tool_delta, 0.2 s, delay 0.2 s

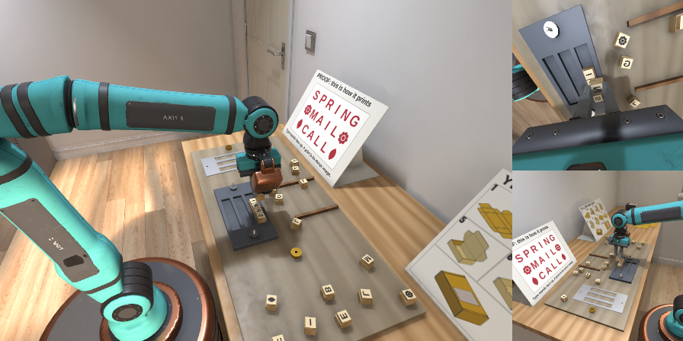R -3 507 606, 1 100 -1, 97 0 26, 19. Camera 1419, -1 58 81, 100 2 0

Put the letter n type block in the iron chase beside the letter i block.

R540484511500501492494
